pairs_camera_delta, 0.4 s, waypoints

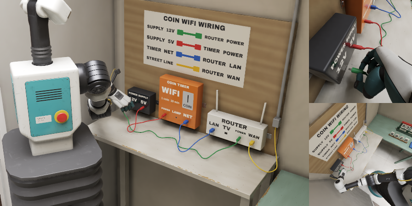R -140 28 2128, 19 58 79, 80 38 -47, 2, tips 18 34 106, 19 57 108, 6 45 65, -10 42 57, -22 42 52. Base. Camera 969, 2 -91 -41

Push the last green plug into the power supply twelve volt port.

position x=+2 y=-2 z=+2 rotation rx=+1.2 ry=+2.1 rz=+0.2 grip=-2 thumb thumb_x=+0 thumb_y=+2 thumb_z=-1 index index_x=+1 index_y=-4 index_z=-2 middle middle_x=+0 middle_y=+0 middle_z=+0 ring ring_x=+0 ring_y=+0 ring_z=+0 little little_x=+0 little_y=+0 little_z=-1 | base forward=+0 left=+0 turn_left=+0.0
